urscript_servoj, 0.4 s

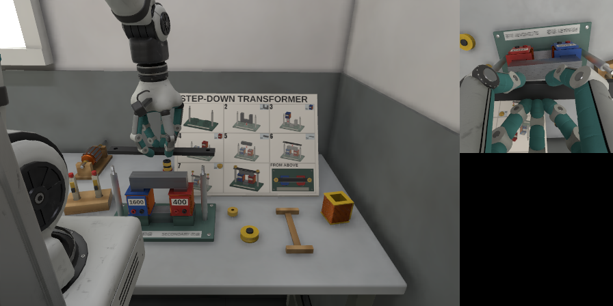R joints 12 -1 129 -1 50 -42, 432 -84 213, 3 -3 -100, 86 51 1, 20, tips 0 -35 146, 33 -13 147, 7 11 149, -2 5 146, -11 -1 150. Torso joints 665. Base. Camera -178 -231 486, 90 -1 -43, 0 -100 1
servoj([0.2131, -0.0167, 2.2595, -0.0252, 0.8678, -0.7351])
rq_move(223)
set_thumb([0.000, -0.035, 0.146])
set_index([0.033, -0.013, 0.147])
set_middle([0.007, 0.011, 0.149])
set_ring([-0.002, 0.005, 0.146])
set_little([-0.011, -0.001, 0.150])
set_torso([0.665])
set_base([0.000, 0.000, 0.0000])

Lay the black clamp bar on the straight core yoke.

servoj([0.1776, 0.0253, 2.2869, -0.0145, 0.7973, -0.7449])
rq_move(247)
set_thumb([0.000, -0.025, 0.143])
set_index([0.019, -0.002, 0.141])
set_middle([-0.005, -0.006, 0.137])
set_ring([0.006, -0.008, 0.136])
set_little([0.012, 0.004, 0.137])
set_base([0.000, 0.000, 0.0002])
